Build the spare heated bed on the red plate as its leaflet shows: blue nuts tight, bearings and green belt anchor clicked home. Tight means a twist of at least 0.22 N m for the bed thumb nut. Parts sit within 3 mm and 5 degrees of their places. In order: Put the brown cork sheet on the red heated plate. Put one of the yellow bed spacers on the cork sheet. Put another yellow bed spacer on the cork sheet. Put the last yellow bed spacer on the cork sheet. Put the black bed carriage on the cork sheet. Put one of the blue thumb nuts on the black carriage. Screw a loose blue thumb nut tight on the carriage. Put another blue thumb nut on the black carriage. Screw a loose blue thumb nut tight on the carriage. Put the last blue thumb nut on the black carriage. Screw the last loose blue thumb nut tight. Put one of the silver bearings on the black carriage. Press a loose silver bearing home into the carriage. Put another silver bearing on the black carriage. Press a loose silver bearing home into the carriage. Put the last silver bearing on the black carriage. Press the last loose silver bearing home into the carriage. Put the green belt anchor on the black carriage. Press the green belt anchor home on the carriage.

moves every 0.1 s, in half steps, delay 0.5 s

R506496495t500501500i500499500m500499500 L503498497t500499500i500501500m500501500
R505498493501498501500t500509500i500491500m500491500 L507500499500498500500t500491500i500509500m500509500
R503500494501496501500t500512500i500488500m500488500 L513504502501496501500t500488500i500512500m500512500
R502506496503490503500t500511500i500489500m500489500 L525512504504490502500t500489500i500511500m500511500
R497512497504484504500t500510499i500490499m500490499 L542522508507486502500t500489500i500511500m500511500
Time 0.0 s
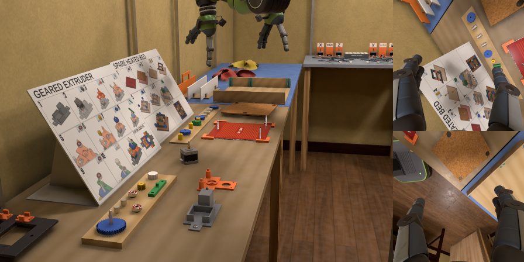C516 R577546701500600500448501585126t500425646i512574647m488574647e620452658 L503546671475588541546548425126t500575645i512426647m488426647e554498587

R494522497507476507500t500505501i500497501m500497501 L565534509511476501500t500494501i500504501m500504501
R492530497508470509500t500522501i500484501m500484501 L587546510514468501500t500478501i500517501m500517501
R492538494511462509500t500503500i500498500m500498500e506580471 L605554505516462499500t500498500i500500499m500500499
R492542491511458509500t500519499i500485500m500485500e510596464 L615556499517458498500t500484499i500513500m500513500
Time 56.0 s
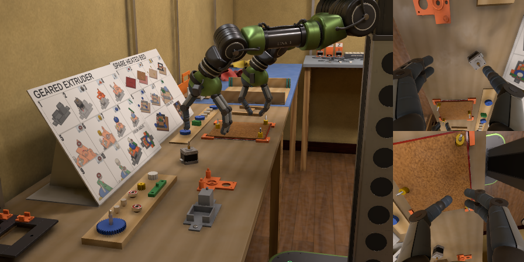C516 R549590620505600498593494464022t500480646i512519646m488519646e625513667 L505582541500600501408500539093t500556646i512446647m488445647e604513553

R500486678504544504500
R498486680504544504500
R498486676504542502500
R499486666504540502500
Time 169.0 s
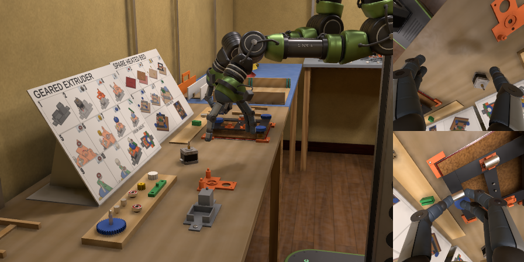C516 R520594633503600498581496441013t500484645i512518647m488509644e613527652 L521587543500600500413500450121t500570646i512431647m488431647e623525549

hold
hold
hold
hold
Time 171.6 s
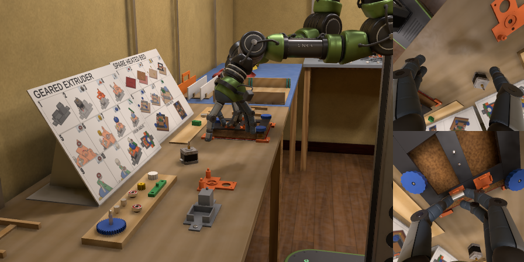C516 R525599612504600498579495439014t500483645i512518647m488509644e610526646 L521587543500600500413500450121t500570646i512431647m488431647e623525549

Rt500496501m500509502
hold
R502496500
R502484500m500502500
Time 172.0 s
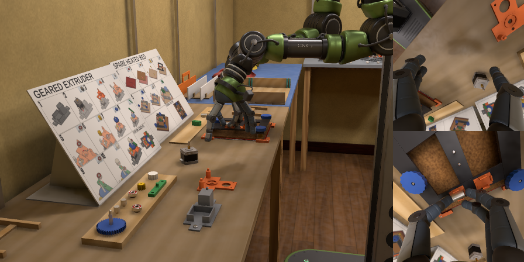C516 R525599612504600498579495439021t500479645i512522647m488513644e610526646 L521587543500600500413500450121t500570646i512431647m488431647e623525549

R504472500
R510466498498500498500
R518466494494500496500
R530478491492500492500
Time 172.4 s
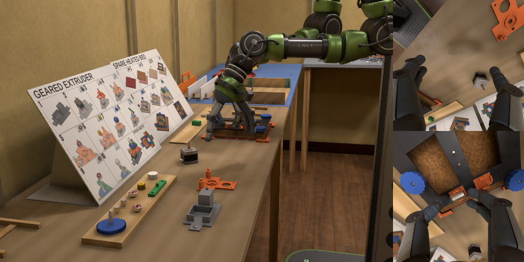C516 R525599612504600498579495439033t500474646i512525647m488523646e610526646 L521587543500600500413500450121t500570646i512431647m488431647e623525549

R534492487490500490500
R530506489
R520516492
R510522496
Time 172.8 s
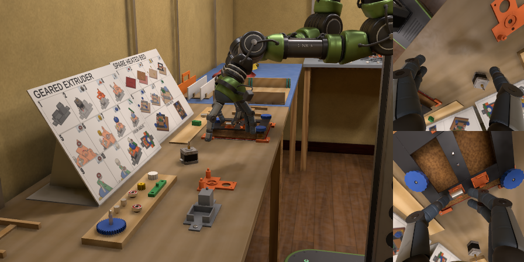C516 R526596612505600497579495439033t500474646i512525647m488524646e611526646 L521587543500600500413500450121t500570646i512431647m488431647e623525549

R506526500
R506534500
R508540500
hold
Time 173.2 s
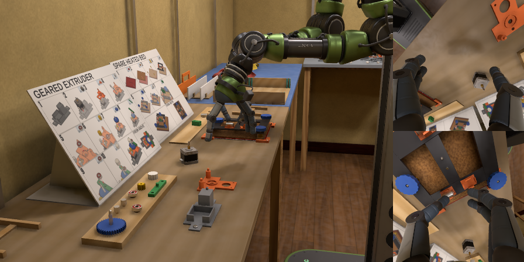C516 R530594610509599493579488439034t500474646i512525647m488524646e613526647 L521587543500600500413500450121t500570646i512431647m488431647e623525549

R510538498
Rt500495503
Rt500494504
R512534498496498492500t500493505
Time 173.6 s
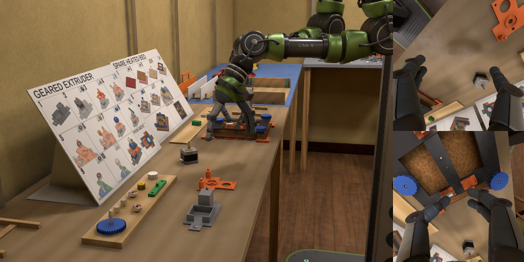C516 R530595610507600493579490439031t500477644i512525647m488524646e613526647 L522587543500600500413500450121t500570646i512431647m488431647e623525549

Rt500492505
Rt500492506
R512532498t500491505
R510518498t500490505
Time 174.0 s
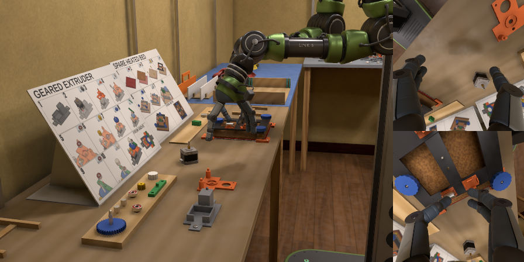C516 R530596610506600494579492439029t500478643i512525647m488524646e613526647 L522587544499600500413500450121t500570646i512431647m488431647e623525549

R508500502t500489505m500501500
R495490532496498492500t500489505
R476484567498498496500
R457488611500498498500t500491502
R443492641502496502500t500499499
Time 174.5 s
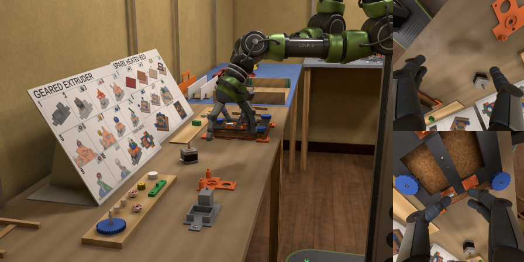C516 R530595610506600494579492439030t500477644i512525647m488524646e613526647 L522587543499600500413500450121t500570646i512431647m488431647e623525549

R438500657502496504500t500505497
R436504665504496506500t500506497
R434508665504496506500t500505498
R432508665504496506500
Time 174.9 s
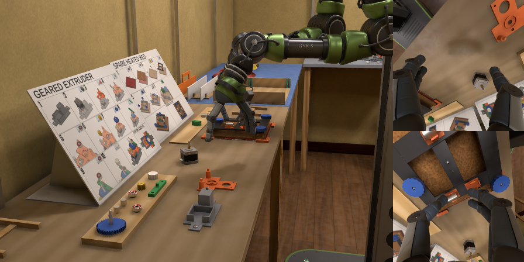C516 R529594614508599493579489440040t500468649i512525647m488525646e614527648 L521587543500600501413500450121t500570646i512431647m488431647e623525549

R434508657506496506500t500501499
R439506647506496506500
R453506619
R466504591504498504500
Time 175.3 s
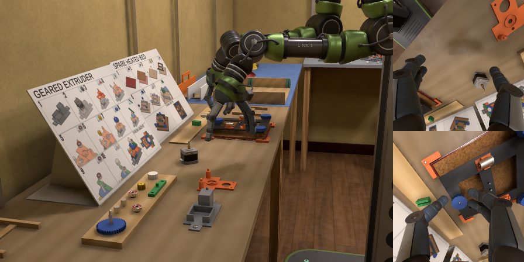C516 R519594638507600494581491442036t500472646i512525647m488525646e613527652 L521587543500600500413500450121t500570646i512431647m488431647e623525549

R481502556
hold
hold
hold
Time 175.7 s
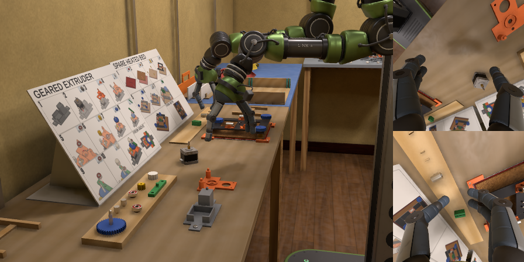C516 R508595662505600496582494443034t500474645i512525647m488525646e607526655 L521587543500600500413500450121t500570646i512431647m488431647e623525549

hold
R500512500500498500500
R500524502
R500536502500496500500
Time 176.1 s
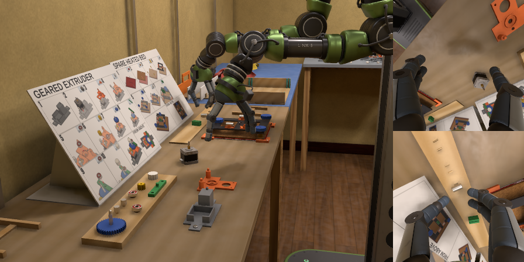C516 R505596671504600497583495444034t500474645i512525647m488525646e603525658 L521587543500600500413500450121t500570646i512431647m488431647e623525549

R500542502
R502542500
R502538500
R502526500
hold
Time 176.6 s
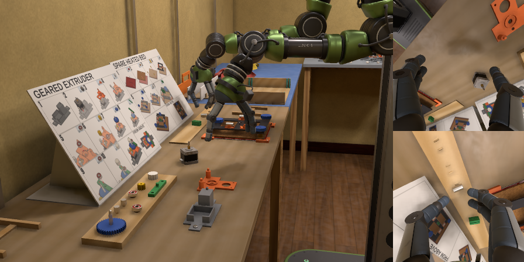C516 R505597672504600497583496444034t500474645i512525647m488525646e602525658 L521587543500600500413500450121t500570646i512431647m488431647e623525549

hold
Rt500504500i500495500m500496500
Rt500510500m500490500
Rt500504500i500494500m500495500
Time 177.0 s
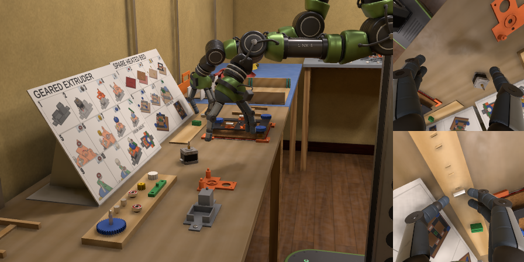C516 R504604672504600497584496445034t500474645i512525647m488525646e600524658 L521587543500600500413500450121t500570646i512431647m488431647e623525549

Rt500505500i500494500m500495500
Rt500501500i500498500m500499500
Rt500505499i500496499m500496499
Rt500509497i500494497m500494498
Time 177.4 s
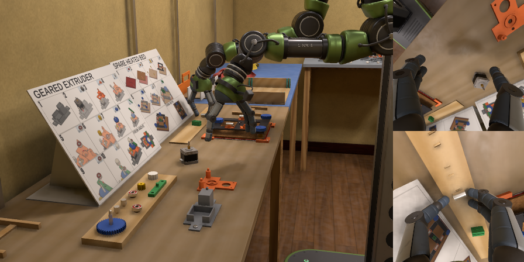C516 R504605672503600497584496445033t500474645i512524647m488525646e600524658 L521587543500600500413500450121t500570646i512431647m488431647e623525549

Rt500510496i500492497m500493497
hold
Ri500489497m500496499
Rt500507498
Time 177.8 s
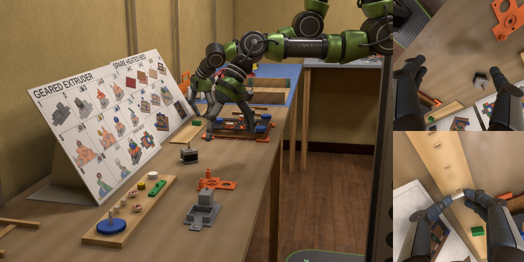C516 R504605672503600497584496445020t500481645i512518647m488518647e600524658 L521587543500600500413500450121t500570646i512431647m488431647e623525549

Rt500506498i500488496
hold
hold
R502482500
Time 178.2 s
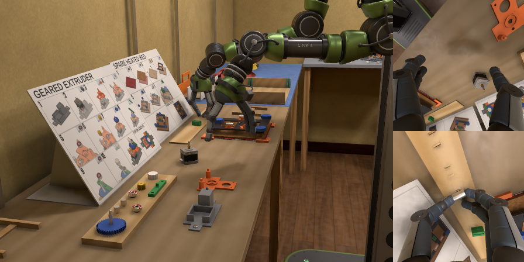C516 R504605672503600497584496445014t500485644i512519647m488512644e600524658 L521587543500600500413500450121t500570646i512431647m488431647e623525549

R502462498
R508438488
R519428470
R537440435500502500500
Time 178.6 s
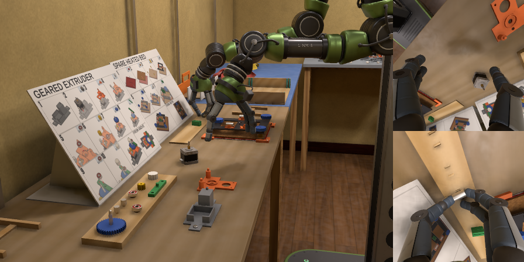C516 R504605672503600497584496445013t500485644i512519647m488510644e600524658 L521587543500600500413500450121t500570646i512431647m488431647e623525549

R554462399500504500500
R569484372
R577494358500506500500
R579498352
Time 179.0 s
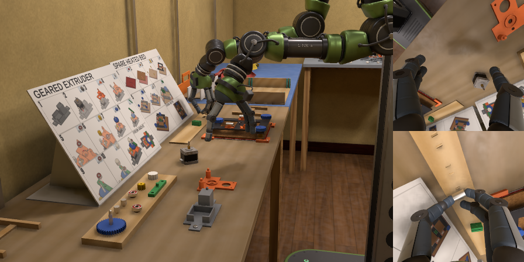C516 R504601671503600497584496445012t500485644i512519647m488509644e601524658 L521587543500600500413500450121t500570646i512431647m488431647e623525549

R581500350500506498500
R581500350
R581502352498504498500
R577502360498504500500
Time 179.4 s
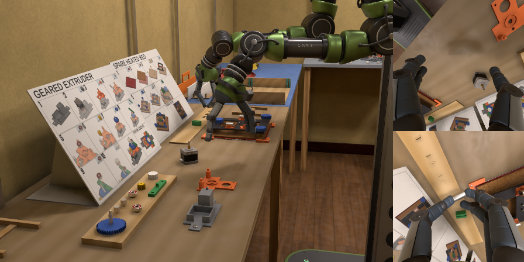C516 R511594659503600498583496444012t500485644i512519647m488509644e610526655 L521587543500600500413500450121t500570646i512431647m488431647e623525549

R571502372498504500500
R558500395
R544500421
R527500453500502498500
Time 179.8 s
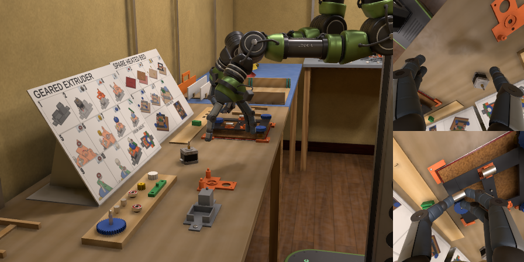C516 R523594635503600498581496442012t500485644i512519647m488509644e617527653 L521587543500600500413500450121t500570646i512431647m488431647e623525549

R515500476
hold
R502498498498500500500
hold
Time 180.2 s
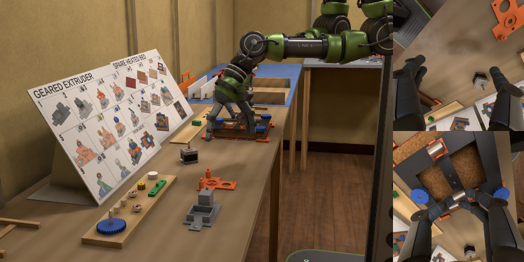C516 R534594615503600498580496440012t500485644i512519647m488509644e619528651 L521587543500600500413500450121t500570646i512431647m488431647e623525549

R502498500
Rt500506499i500487495
R504502500500498500500
R504506502500494502500
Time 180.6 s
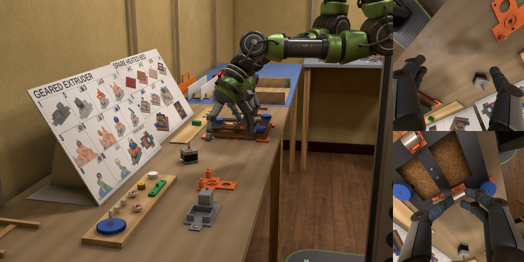C516 R537594609504600498580496439012t500485644i512519647m488509644e619527650 L521587543500600500413500450121t500570646i512431647m488431647e623525549

R504510502
R504512502
R504512502t500508497i500488496m500499500
R502512502
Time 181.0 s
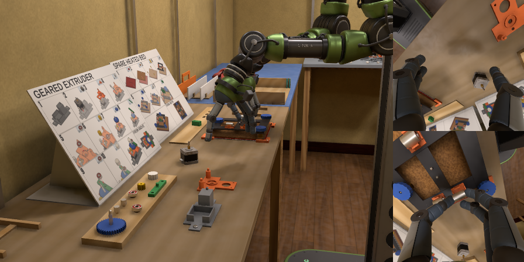C516 R537594609504600497580495440013t500485644i512519647m488509644e619527650 L521587543500600500413500450121t500570646i512431647m488431647e623525549

R502512500
R502512500
R502512500
R502512500
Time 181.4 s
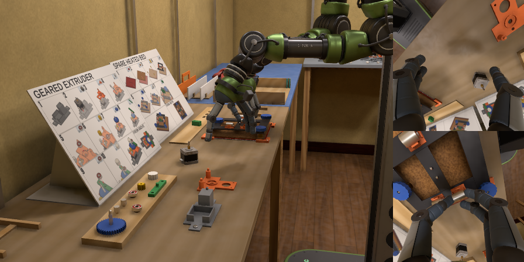C516 R538595609503600497581496442013t500484645i512518646m488509644e619528650 L521587543500600500413500450121t500570646i512431647m488431647e623525549

hold
hold
R502498502
hold
